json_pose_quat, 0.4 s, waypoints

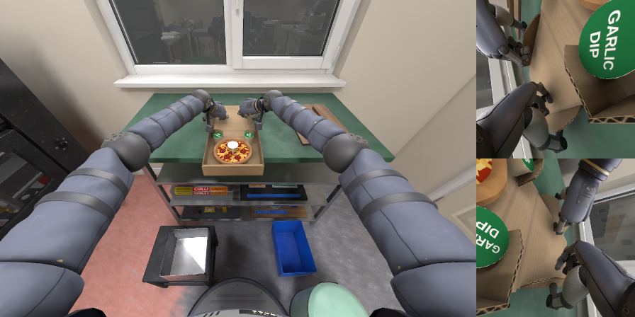R 816 -51 21, 55 -12 -82, 38 92 12, 16, tips 13 19 108, 19 56 102, 6 44 71, -10 40 63, -21 39 57. L 822 121 8, 55 42 -72, -42 89 19, 30, tips 15 -16 107, 16 -78 107, 6 -44 75, -10 -40 66, -22 -39 59. Base. Head 0 46. Camera 128 -1 442, 70 0 -72, 0 -100 0
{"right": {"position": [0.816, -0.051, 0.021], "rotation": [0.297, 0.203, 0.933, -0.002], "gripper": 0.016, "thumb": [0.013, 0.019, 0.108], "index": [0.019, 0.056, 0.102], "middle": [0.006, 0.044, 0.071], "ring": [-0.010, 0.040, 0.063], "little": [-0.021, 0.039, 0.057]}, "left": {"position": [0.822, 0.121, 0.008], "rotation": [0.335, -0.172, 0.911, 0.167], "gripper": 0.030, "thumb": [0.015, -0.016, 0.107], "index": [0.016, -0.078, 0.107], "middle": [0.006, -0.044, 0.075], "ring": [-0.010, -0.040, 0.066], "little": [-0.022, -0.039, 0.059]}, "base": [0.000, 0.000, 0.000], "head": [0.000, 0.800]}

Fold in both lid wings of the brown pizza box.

{"right": {"position": [0.819, -0.038, 0.017], "rotation": [0.290, 0.207, 0.934, 0.023], "gripper": 0.000, "thumb": [0.017, 0.032, 0.104], "index": [0.019, 0.058, 0.105], "middle": [0.007, 0.044, 0.069], "ring": [-0.010, 0.040, 0.062], "little": [-0.021, 0.040, 0.055]}, "left": {"position": [0.822, 0.117, 0.001], "rotation": [0.330, -0.168, 0.913, 0.173], "gripper": 0.035, "thumb": [0.015, -0.015, 0.105], "index": [0.015, -0.090, 0.111], "ring": [-0.010, -0.040, 0.067], "little": [-0.021, -0.039, 0.059]}, "base": [0.000, 0.000, 0.001]}
